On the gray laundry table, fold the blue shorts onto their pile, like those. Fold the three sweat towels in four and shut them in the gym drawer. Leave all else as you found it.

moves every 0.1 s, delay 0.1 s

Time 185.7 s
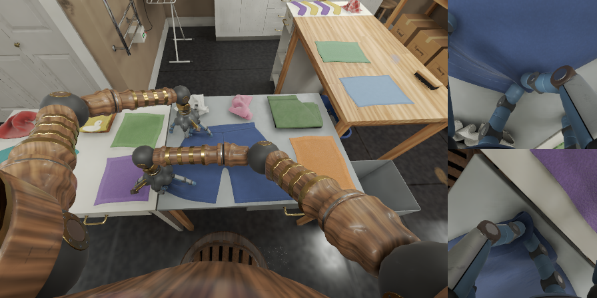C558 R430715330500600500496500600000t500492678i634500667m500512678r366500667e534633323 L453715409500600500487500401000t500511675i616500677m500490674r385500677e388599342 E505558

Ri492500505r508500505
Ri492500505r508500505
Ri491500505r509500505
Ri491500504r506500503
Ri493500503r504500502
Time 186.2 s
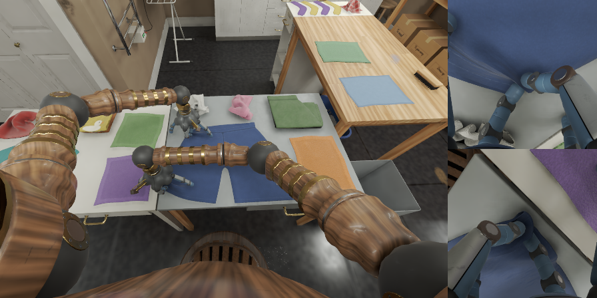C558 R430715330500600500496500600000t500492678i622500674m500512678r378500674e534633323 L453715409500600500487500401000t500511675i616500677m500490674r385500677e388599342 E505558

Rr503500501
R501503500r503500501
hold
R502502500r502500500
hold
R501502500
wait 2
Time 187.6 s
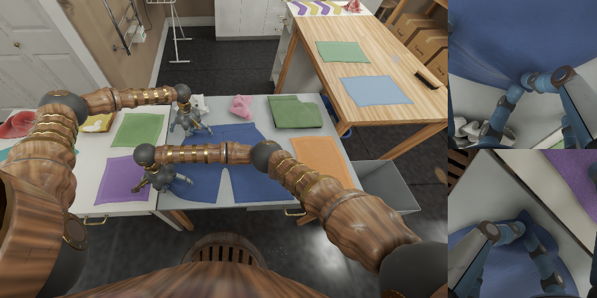C558 R433711330500600500496500600000t500492678i616500677m500512678r385500677e537633323 L455712409500600500488500401000t500511675i616500677m500490674r385500677e388598342 E505558

R512483499 L508489500
R513483499 L508489500500499500500
R513483499e510495507 L509489499
R514483499e511494507 L510488499500499500500
R515482499e512496505 L510487500
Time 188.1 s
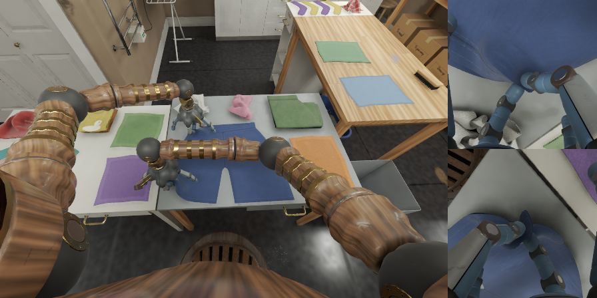C558 R439701331500600500496500600000t500492678i616500677m500512678r385500677e543632326 L459707409500600500489500401000t500511675i616500677m500490674r385500677e389596343 E505558

R517481499e513496505 L510487500500499500500
R517480499 L511488499
R518480500 L511487499500499500500
R518480500 L512487500e508493506
R520479500 L513486500500499500500
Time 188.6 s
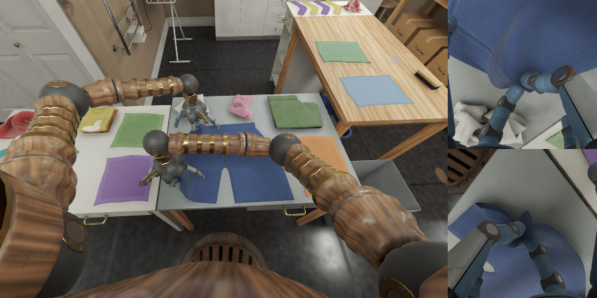C558 R449690331499600500496500600000t500492678i616500677m500512678r385500677e553631329 L465700410500600500491500400000t500511675i616500677m500490674r385500677e391592346 E505558

R521479499e516493506 L514486500
R522480499e518483513 L514486500500499500500
R522479499e520477516 L514486499
R523479500e522472517 L514487499500499500500
R525479500e522475514 L516487500
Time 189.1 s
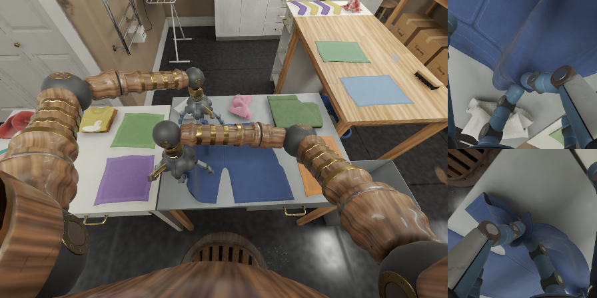C558 R460680331499600500496500600000t500492678i616500677m500512678r385500677e562625333 L471693410500600499493499400000t500511675i616500677m500491674r385500677e394589348 E505558

R526480500e524478511 L517487500501499500500
R527480499e525473512 L517487499
R528481499e526478508 L517487499500499500500
R529482500e527487502 L518487500
R530483500e529487501 L519488500500499500500
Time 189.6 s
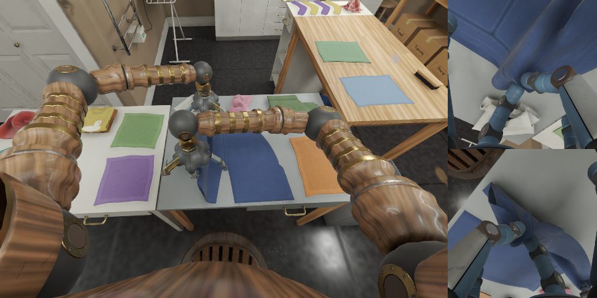C558 R474669331499600500496500600000t500492678i616500677m500512678r385500677e575612339 L480687410500600500495500400000t500511675i616500677m500490674r385500677e398586351 E505558

R531484500e531474505 L520489500
R532487499e532476502 L520491500500499500500
R533488499e533487496 L521491500
R534491499e534494492 L521493500500499500500
R533494500 L520494500
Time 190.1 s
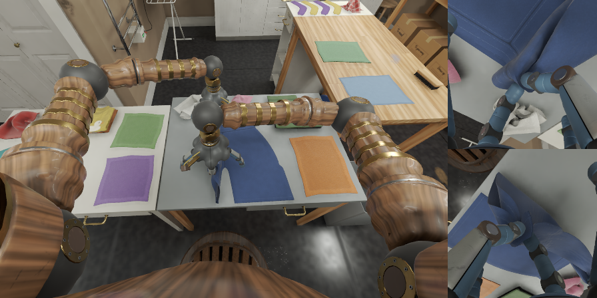C558 R491662331499600500496500600000t500492678i616500677m500512678r385500677e592602339 L490682411500600500496500400000t500511675i616500677m500491674r385500677e406584354 E505558

R521496499 L513496499
hold
hold
hold
hold
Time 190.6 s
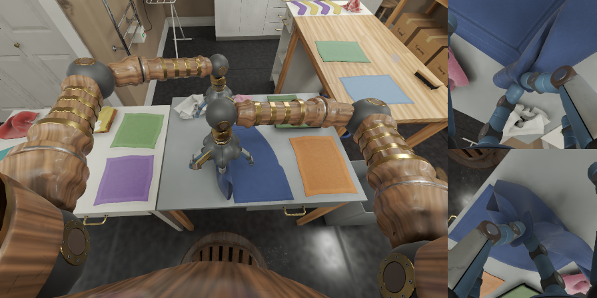C558 R498661331500600500496500600000t500492678i616500677m500512678r385500677e601601336 L495681411500600500497500400000t500511675i616500677m500491674r385500677e410583355 E505558

hold
L501499499
hold
hold
hold
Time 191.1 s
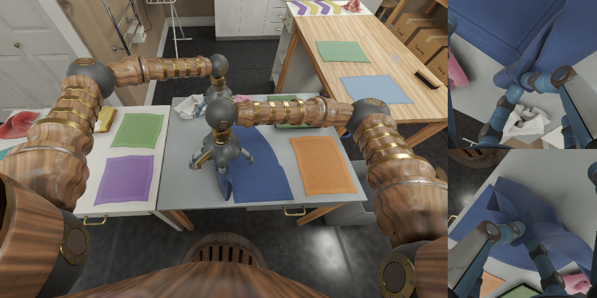C558 R498661331500600500496500600000t500492678i616500677m500512678r385500677e601601336 L495681411500600500497500400000t500511675i616500677m500491674r385500677e410583355 E505558

hold
hold
hold
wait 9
R515499500 L510498500500499500500
R530498500 L519497501
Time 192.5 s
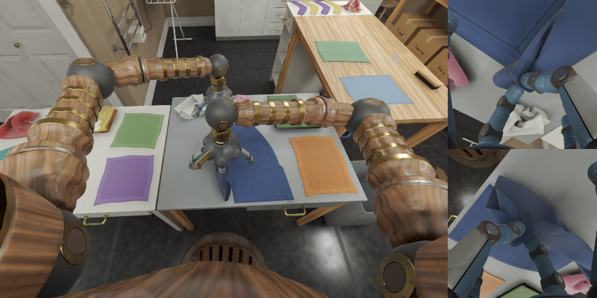C558 R499661331500600500496500600000t500492678i616500677m500512678r385500677e601601336 L495681411500600500497500400000t500511675i616500677m500491674r385500677e410583355 E505558

R537500500 L524499500501499501500
R536504500e535497482 L524501499501499501500e524501505
R534507499 L522502500e525502505
R532509499 L520503501500499500500e523504503
R530512500 L519506500e522506502
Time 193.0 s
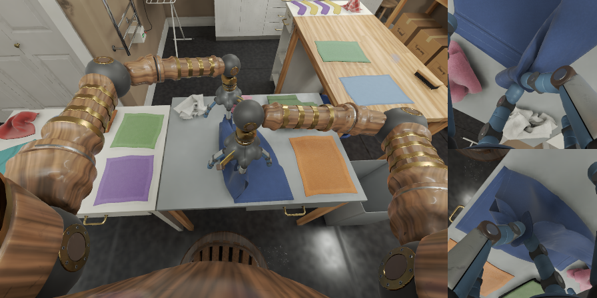C558 R517663332499600500496500600000t500492678i616500677m500512678r385500677e619601327 L507682412499600500499500400000t500511675i616500677m500491674r385500677e420584358 E505558

R529513500 L519507500501499499500
R529514499 L518507500
R528515499 L517507500501499500500
R526517499 L517508500500499500500
R525517500 L516510500
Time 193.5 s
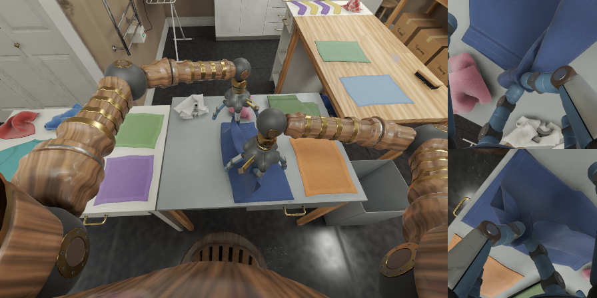C558 R533671332500600500496500600000t500492678i616500677m500512678r385500677e634602314 L517686413500600500501500400000t500511675i616500677m500491674r385500677e431587359 E505558

R524517500e518499480 L515510500501499500500
R523518500e517498481 L514510500
R522518499 L513510499500499499500
R520518499 L512510499500499499500
R519518499 L512510500
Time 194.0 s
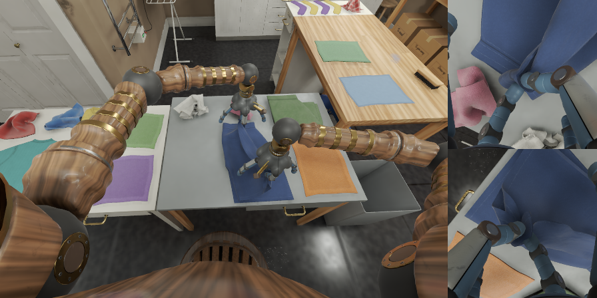C558 R548683332500600500496500600000t500492678i616500677m500512678r385500677e646603300 L526693413500600500503500400000t500511675i616500677m500491674r385500677e442592358 E505558

R518518499 L512510500501499500500e522505498
R518517499 L511510500
R517517500 L510509500
R515516500 L509510499500499500500
R514516499 L509509499
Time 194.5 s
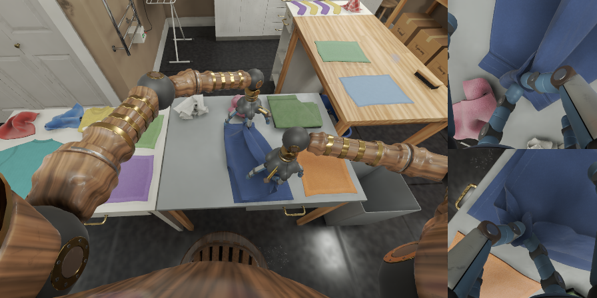C558 R557692333500600500496500600000t500492678i616500677m500512678r385500677e650605292 L532699414500600500504500400000t500511675i616500677m500491674r385500677e449595357 E505558

R513516499 L508509500501499499500
R513515499 L508508500501499499500
R512514500e504499494 L507508499
R511514499 L506508499501499500500
R510513499 L506508499
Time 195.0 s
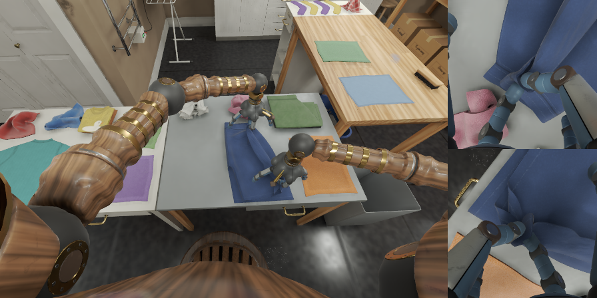C558 R565702333500600500496500600000t500492678i616500677m500512678r385500677e653605285 L537704414500600500506500400000t500511675i616500677m501491674r385500677e458599355 E505558

R508513499 L505507500500499500500
R507513499 L504507499500499500500
R506511499 L503506499
R504506499 L501503499
hold
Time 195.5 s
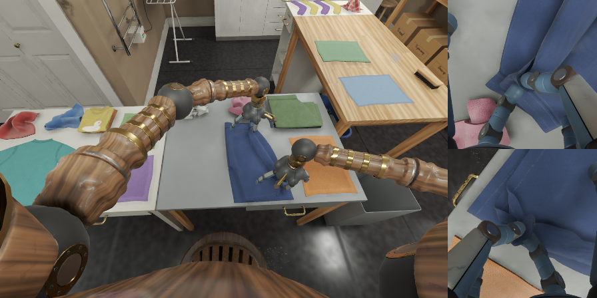C558 R569708333500600500496500600000t500492678i616500677m500512678r385500677e654607282 L540708414500600500507500400000t500511675i616500677m501491674r385500677e462601353 E505558

L499499499
R498499499
hold
hold
R498499499 L498498499
L497498499
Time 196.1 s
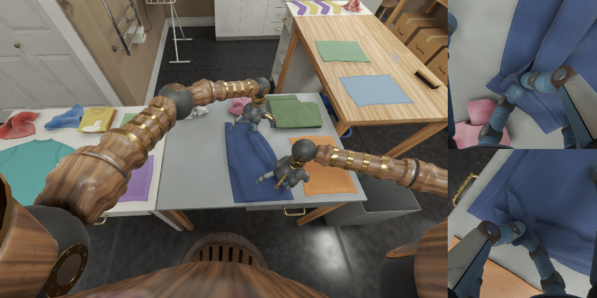C558 R569708333500600500496500600000t500492678i616500677m500512678r385500677e654607282 L540708414500600500507500400000t500511675i616500677m501491674r385500677e462601353 E505558

hold
hold
R499499499
hold
R497494499 L498496498
R493486498500500501500 L495492498500500501500
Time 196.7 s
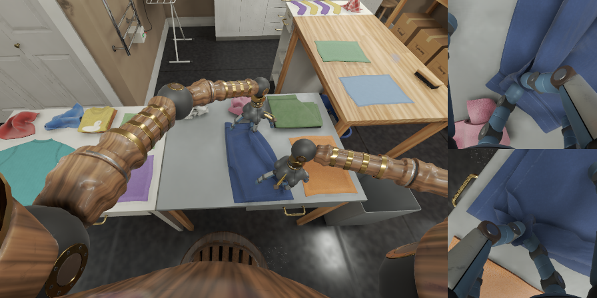C558 R568708333500600500496500600000t500492678i616500677m500512678r385500677e654607282 L539708414500600500508500400000t500511675i616500677m501491674r385500677e462601353 E505558

R489479498500500502500 L493488498e500492503
R487476498500500502500 L491486498500500501500
R485473498500500502500 L490484499500500502500
R483471498500500503500e499492509 L489483498
R481470497499500503500 L488483498499500502500
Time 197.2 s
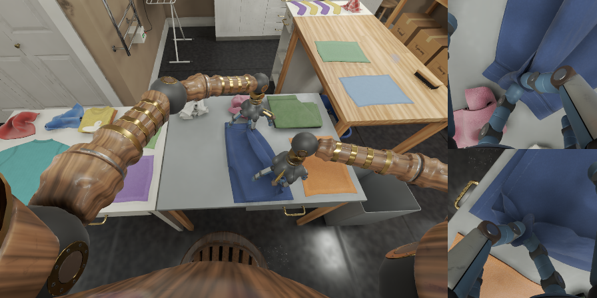C558 R562696332496600500496500600000t500492678i616500677m500512678r385500677e654605284 L536702414497600501507501400000t500511675i616500677m501491674r385500677e458597355 E505558

R478469497499500503500 L486483498499500503500
R475468497500500504500 L486482498500500503500
R473468497500500504500 L483482498
R470469496500500504500e490497519 L482483497499500502500e490489504
R467471497500500504500e488498522 L481484498499499503500
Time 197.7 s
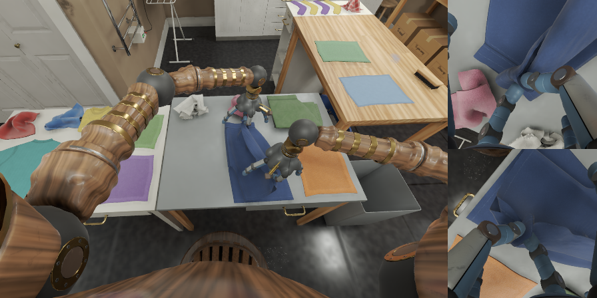C558 R549679331489599500496500600000t500492678i616500677m500512678r385500677e652602290 L528693413493600500508501400000t500511675i616500677m501491674r385500677e450592358 E505558

R466473497499500504500e486500523 L481485498500500503500
R466475496499500504500 L480486498500500503500
R465477496500500504500 L479488497499500503500
R464480496500500504500 L479489497499500502500
R465482496500500503500 L481489497499500502500
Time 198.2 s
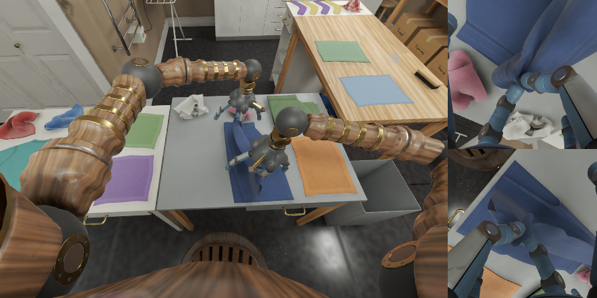C558 R530665330482598499496500600000t500492678i616500677m500512678r385500677e644602302 L517686413488599500508501400000t500511675i616500677m501491674r385500677e442586359 E505558

R467484497500500503500e479501523 L481491498500500502500
R468487497500500503500e481501521 L483493498500500502500
R471489497500500503500 L483494498500500502500
R473490497500500503500 L485494498499500502500
R476492497500500503500 L486495498e497496501
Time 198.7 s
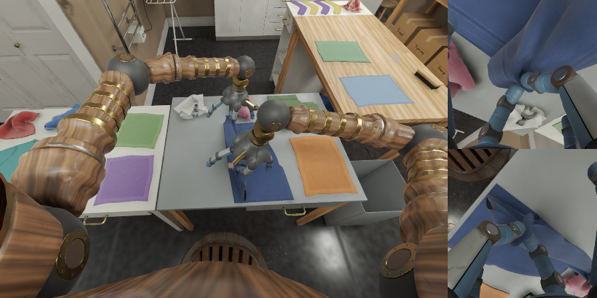C558 R514658328477597499497500600000t500492678i616500677m500512678r385500677e632604315 L508682412484599500508501400000t500511675i616500677m501491674r385500677e434583360 E505558

R482495498 L490497498500500501500
hold
L499499499
hold
R500499498
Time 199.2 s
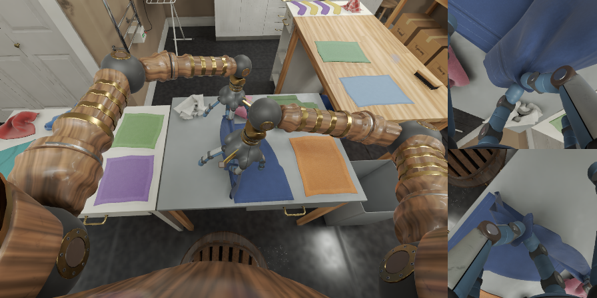C558 R508656328475597499496500600000t500492678i616500677m500512678r385500677e627605319 L505681412483599499508500400000t500511675i616500677m501491674r385500677e431581360 E505558

hold
hold
hold
hold
hold
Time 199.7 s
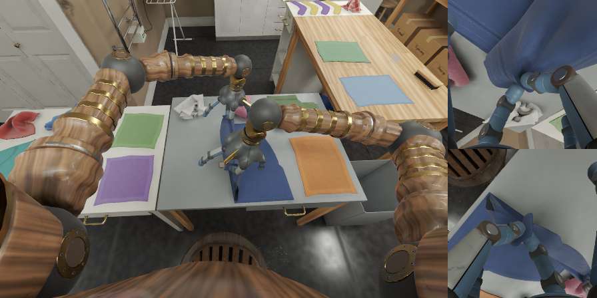C558 R508656328475597499496500600000t500492678i616500677m500512678r385500677e627605319 L505681412483599499508500400000t500511675i616500677m501491674r385500677e431581360 E505558

hold
hold
hold
hold
hold
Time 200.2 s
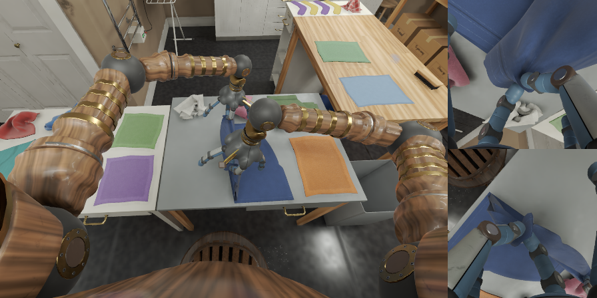C558 R508656328475597499496500600000t500492678i616500677m500512678r385500677e627605319 L505681412483599499508500400000t500511675i616500677m501491674r385500677e431581360 E505558

hold
hold
hold
hold
hold
hold
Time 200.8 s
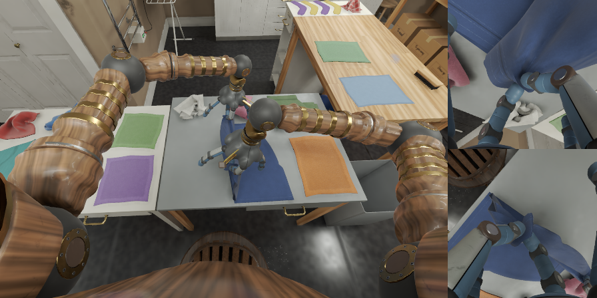C558 R508656328475597499496500600000t500492678i616500677m500512678r385500677e627605319 L505681412483599499508500400000t500511675i616500677m501491674r385500677e431581360 E505558

hold
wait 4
R504502499 L502500499
R508504499 L505502499
R511506499 L507503499
R513507499 L507503499
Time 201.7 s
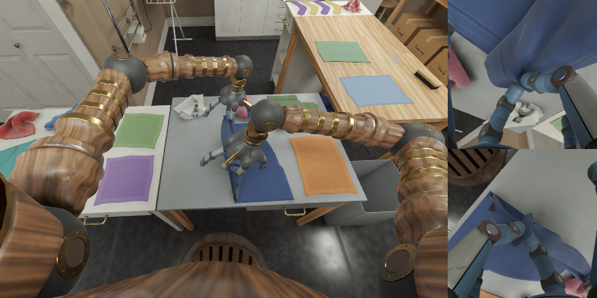C558 R510657328475597499496500600000t500492678i616500677m500512678r385500677e629605317 L506682412483599499508500400000t500511675i616500677m501491674r385500677e433582360 E505558

R513508499 L507504499
R513509500 L508504500
R514510500500500500500 L509505500
R515510499e515501484 L509505499
R515512499e515500485 L509506499
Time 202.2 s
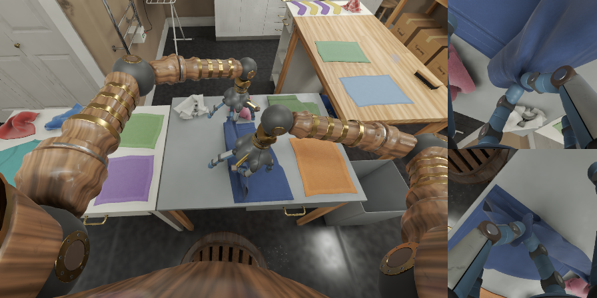C558 R517662329474597499496500600000t500492678i616500677m500512678r385500677e636608309 L511685412483599499508500400000t500511675i616500677m501491674r385500677e438584360 E505558

R516513500 L510506499
R516514500 L510506500
R515514500 L510506500
R515515499500500500500 L510507500501500500500
R516516500 L510508500
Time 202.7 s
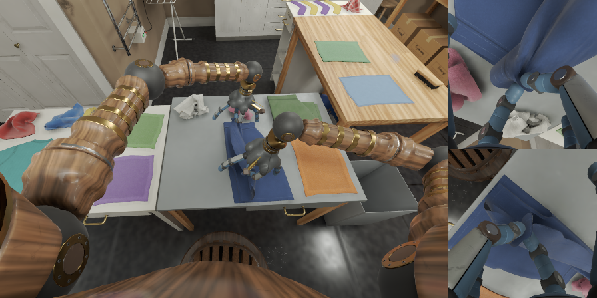C558 R526670329474597499496500600000t500492678i616500677m500512678r385500677e643608300 L517688412483599499508500400000t500511675i616500677m501491674r385500677e444587359 E505558

R516517500 L510508500e520506498
R515518500 L510508500e521505498
R515517500 L510507500
R515517500 L510508500
R515518500 L510508500
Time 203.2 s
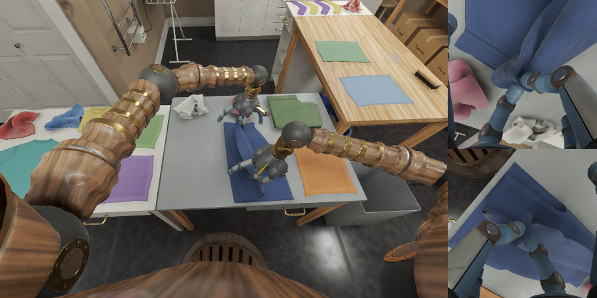C558 R535680329474597499496500600000t500492678i616500677m500512678r385500677e649610290 L523693413483598499508501400000t500511675i616500677m501491674r385500677e452590358 E505558

R515518500 L509509499
R514517499 L509509499
R513516500e507500488 L509508500
R514516500e507498489 L509508500
R513515499 L508508500
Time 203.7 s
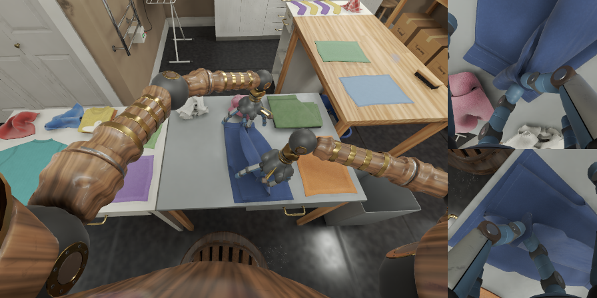C558 R544691330474597499496500600000t500492678i616500677m500512678r385500677e653611280 L529699414483598499508501400000t500511675i616500677m501491674r385500677e462594355 E505558

R512515499 L507508500
R511515500 L506507499
R510514500 L506507499
R510512500501500500500 L506506500
R509512499 L505506500
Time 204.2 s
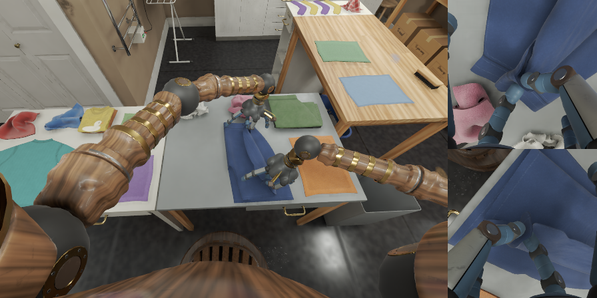C558 R550699330474597499496500600000t500492678i616500677m500512678r385500677e654612275 L533704414483599499508501400000t500511675i616500677m501491674r385500677e468597353 E505558

R508511499 L505506499
R507510500 L504505499
R506508499 L503504499
R503504499 L501501499
hold
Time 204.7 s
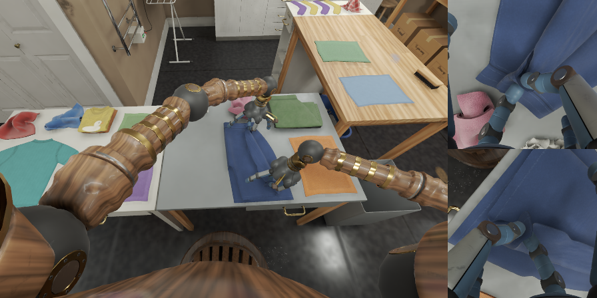C558 R555705330474596499496500600000t500492678i616500677m500512678r385500677e655613271 L536707415483598499508501400000t500511675i616500677m501491674r385500677e475600350 E505558

hold
hold
Lt500479485i501500499m499530476r498500499
Lt500495493i512500494m499512489r488500494
Lt500517502i520500488m499484502r483500491
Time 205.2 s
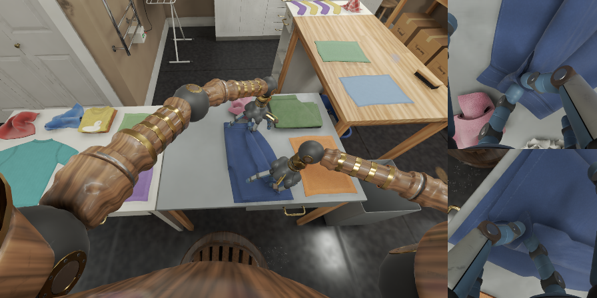C558 R555705330474596499496500600000t500492678i616500677m500512678r385500677e656613271 L536707415483599500508501400001t500511675i616500677m501491674r384500677e475600350 E505558

Lt500526504i525500484m499470506r474500483
Lt500530506i519500487m500466508r480500485
R499500499 Lt500516502m500480504r489500491
Lt500505501i505500496m500493501r495500495
Lt500499500
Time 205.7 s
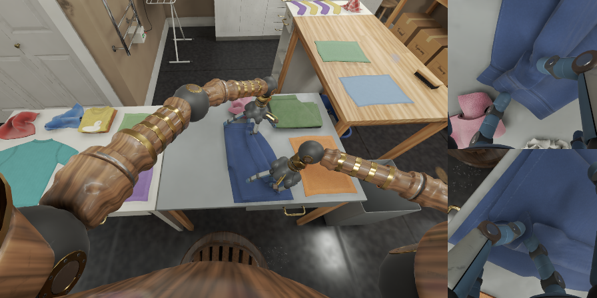C558 R555705330474597499496500600000t500492678i616500677m500512678r385500677e655613271 L536707415483599500508501400061t500541679i645500659m500460679r356500659e475600350 E505558

hold
hold
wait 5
L501497499
L502496499500500499500
L503495498500500498500
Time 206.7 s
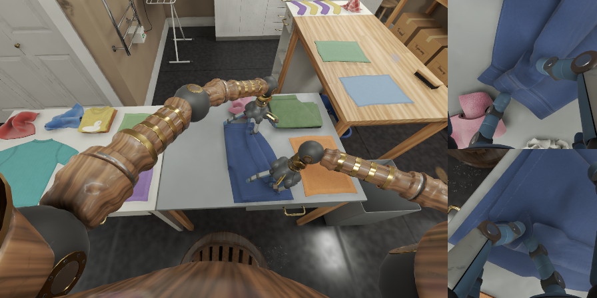C558 R555705330474596499496500600000t500492678i616500677m500512678r385500677e655613271 L537707415483599499508501400061t500540679i646500657m500460679r354500657e475600350 E505558

L503494498500501498500
L503492499500501497500
R499499498 L502492498500500497500
R499499497 L500491498500500497500
R500499496 L498490497500501497500e493495505
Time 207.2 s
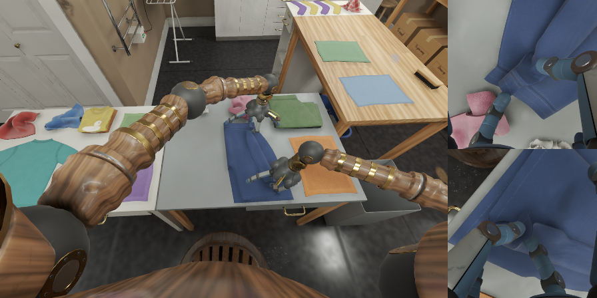C558 R555705330474596499496500600000t500492678i616500677m500512678r385500677e655613271 L539704415487599500507500400061t500540679i646500657m500460679r354500657e473598351 E505558

R500499496 L498490496500501497500e492493505
R500498495 L498490495500500497500
R499498494 L499490495500500497500
R500499494 L499491495500501497500
R500499494 L499491494500501497500
